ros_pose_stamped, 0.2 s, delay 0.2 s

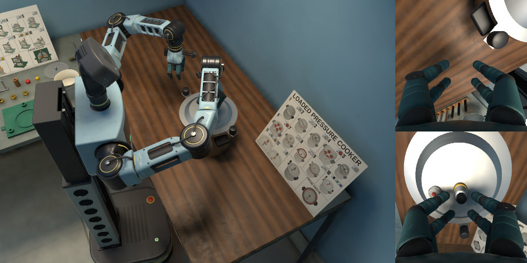R 465 65 239, 4 3 -100, 91 41 5, 36, tips 19 -27 131, 19 25 131, -19 20 129, -19 -20 129. L 364 296 233, 0 0 -100, -41 -91 0, 39, tips 18 28 131, 19 -28 131, -19 -27 131, -19 27 131. Base. Camera 203 -863 1282, 13 61 -78, 98 -22 0
right_pose: {position: {x: 0.4648, y: 0.0651, z: 0.2393}, orientation: {x: 0.542, y: 0.840, z: 0.024, w: 0.009}}
right_gripper: {position: 0.0355}
right_thumb: {thumb_x: 0.0192, thumb_y: -0.0269, thumb_z: 0.1306}
right_index: {index_x: 0.0186, index_y: 0.0248, index_z: 0.1306}
right_middle: {middle_x: -0.0186, middle_y: 0.0196, middle_z: 0.1291}
right_ring: {ring_x: -0.0186, ring_y: -0.0195, ring_z: 0.1291}
left_pose: {position: {x: 0.3636, y: 0.2958, z: 0.2329}, orientation: {x: -0.978, y: 0.208, z: 0.001, w: 0.001}}
left_gripper: {position: 0.0394}
left_thumb: {thumb_x: 0.0180, thumb_y: 0.0277, thumb_z: 0.1313}
left_index: {index_x: 0.0186, index_y: -0.0279, index_z: 0.1310}
left_middle: {middle_x: -0.0186, middle_y: -0.0275, middle_z: 0.1312}
left_ring: {ring_x: -0.0186, ring_y: 0.0273, ring_z: 0.1309}
base: {forward: 0.0000, left: 0.0000, turn_left: 0.000}

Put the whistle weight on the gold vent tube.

right_pose: {position: {x: 0.4377, y: 0.0238, z: 0.2901}, orientation: {x: 0.542, y: 0.840, z: 0.018, w: 0.007}}
right_gripper: {position: 0.0346}
right_thumb: {thumb_x: 0.0182, thumb_y: -0.0250, thumb_z: 0.1311}
right_index: {index_x: 0.0186, index_y: 0.0256, index_z: 0.1306}
right_middle: {middle_x: -0.0186, middle_y: 0.0246, middle_z: 0.1311}
right_ring: {ring_x: -0.0186, ring_y: -0.0246, ring_z: 0.1312}
left_pose: {position: {x: 0.3635, y: 0.2963, z: 0.2326}, orientation: {x: -0.978, y: 0.208, z: 0.001, w: 0.002}}
left_gripper: {position: 0.0396}
left_index: {index_x: 0.0186, index_y: -0.0276, index_z: 0.1310}
left_middle: {middle_x: -0.0186, middle_y: -0.0273, middle_z: 0.1312}
left_ring: {ring_x: -0.0186, ring_y: 0.0272, ring_z: 0.1312}
base: {forward: -0.0001, left: 0.0000, turn_left: -0.001}
